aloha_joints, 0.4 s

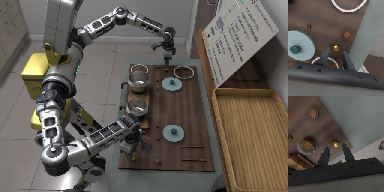R joints 105 72 -106 114 -86 87 -115, 386 -326 910, 0 0 -100, -40 -92 0, 40. L joints 110 38 -125 66 -66 76 20, 554 314 910, 0 0 -100, 0 100 0, 40. Torso joints 356. Base. Camera 453 -953 1880, -2 71 -70, 100 3 1
[1.912, 0.672, -2.189, 1.158, -1.154, 1.326, 0.351, 0.36, 1.833, 1.261, -1.846, 1.989, -1.507, 1.517, -2.016, 0.36, 0.356, 0.000, 0.000, 0.000]

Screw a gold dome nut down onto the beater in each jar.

[1.874, 0.669, -2.192, 1.158, -1.165, 1.288, 0.359, 0.36, 1.788, 1.256, -1.863, 1.985, -1.542, 1.467, -2.014, 0.36, 0.356, 0.000, 0.000, 0.000]
